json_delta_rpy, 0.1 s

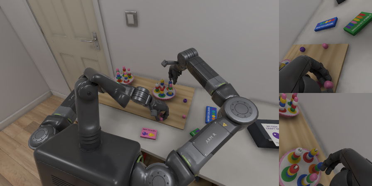R 665 -172 914, 0 0 -100, 89 46 0, 28, tips 16 26 124, 24 70 125, 7 69 125, -10 40 66, -21 39 60. L 469 -147 785, 0 0 -100, -66 75 0, 14, tips 15 -32 124, 24 -61 125, 6 -60 125, -10 -40 66, -21 -39 59. Base. Camera -41 -248 1403, 71 30 -64, 34 -94 -7

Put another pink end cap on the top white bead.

{"right": {"position": {"x": -2.7, "y": -14.3, "z": 4.8}, "rotation": {"roll": -0.1, "pitch": -0.2, "yaw": -3.3}, "grip": 0.27}, "left": {"position": {"x": 0.0, "y": 0.8, "z": 2.4}, "grip": 0.00, "thumb": {"thumb_x": -0.1, "thumb_y": -3.6, "thumb_z": -1.1}, "index": {"index_x": 0.1, "index_y": 2.3, "index_z": -0.4}, "middle": {"middle_x": 0.0, "middle_y": 1.6, "middle_z": -1.4}}}
